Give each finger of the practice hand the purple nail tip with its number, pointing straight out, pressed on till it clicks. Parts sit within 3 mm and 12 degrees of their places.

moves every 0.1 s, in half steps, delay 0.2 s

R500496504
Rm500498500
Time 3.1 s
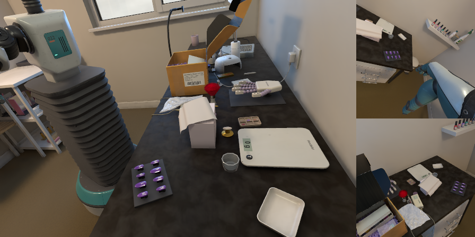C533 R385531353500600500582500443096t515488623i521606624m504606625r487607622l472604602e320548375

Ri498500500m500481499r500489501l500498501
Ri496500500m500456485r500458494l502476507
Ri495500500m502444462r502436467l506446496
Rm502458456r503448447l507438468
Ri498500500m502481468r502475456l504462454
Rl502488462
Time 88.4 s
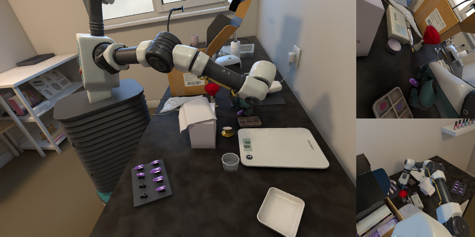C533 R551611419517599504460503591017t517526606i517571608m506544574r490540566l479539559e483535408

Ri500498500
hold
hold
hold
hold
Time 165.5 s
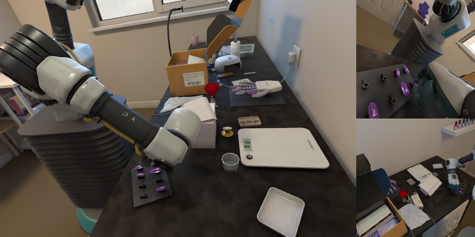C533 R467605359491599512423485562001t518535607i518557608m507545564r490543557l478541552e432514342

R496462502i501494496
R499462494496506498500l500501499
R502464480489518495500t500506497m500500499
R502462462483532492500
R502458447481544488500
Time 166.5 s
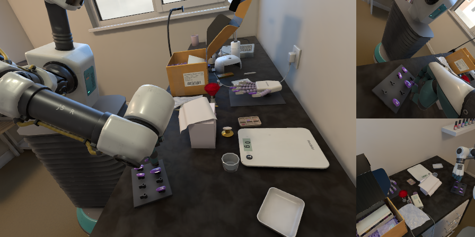C533 R470587343505600495464507593001t518535607i518557608m507545562r490543556l478542551e407512329

R544460441500582486500i502492495
R558462437505580487500
R568466438505570489500
R567474450501550492500
R557482466497532494500
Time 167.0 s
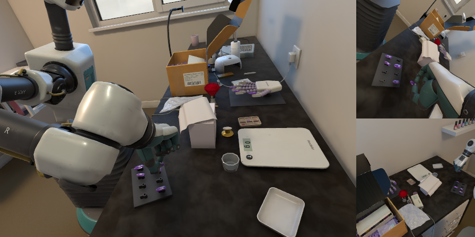C533 R481579329510599490524507597001t518535607i519556608m507545562r490543556l478542551e398517324

R536490482496516496500
hold
R500496500
hold
hold
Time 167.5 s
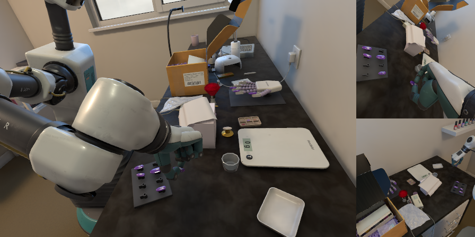C533 R491577322510599487543507590001t518535607i519556608m507545562r490543556l478542551e405514327

hold
hold
R496496504
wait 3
B501502503
B504507513
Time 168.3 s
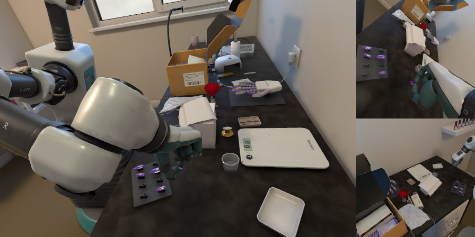C533 R491577322511599487543507590001t518535607i519556608m507545562r490543556l478542551e404514327

B508514527
B512521542
B516528556
B518533566
B520537573
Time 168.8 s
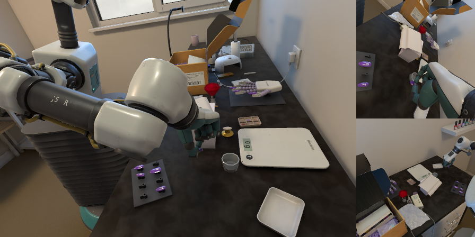C533 R509577345512599489533507594001t518535607i519556608m507545562r490543556l478542551e422514340

B521539576
B521539577
B520538576
B519536571
B517532562
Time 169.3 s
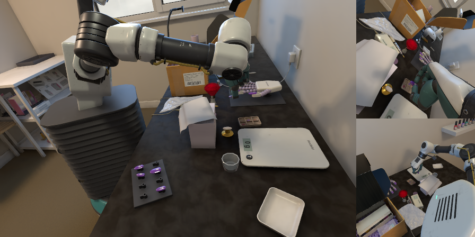C533 R539577400514599492509507599001t518535607i519556609m507545562r490543556l478542551e452514370

B514526551
B510519538
B506511524
B502504509
hold
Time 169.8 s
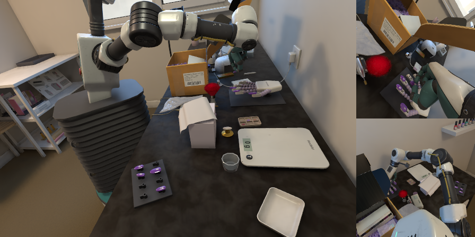C533 R552577447516599494490507599001t518535607i519556609m507545562r490543556l478542551e474514404

hold
hold
hold
hold
hold
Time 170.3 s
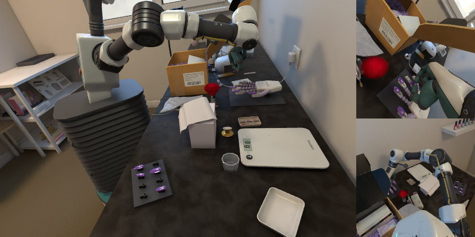C533 R552577448516599495490507599001t518535607i519556609m507545562r490543556l478542551e476514407

hold
R505516506508506503500
R510536515515512508500
R510558533516512516500
R505562550512508521500
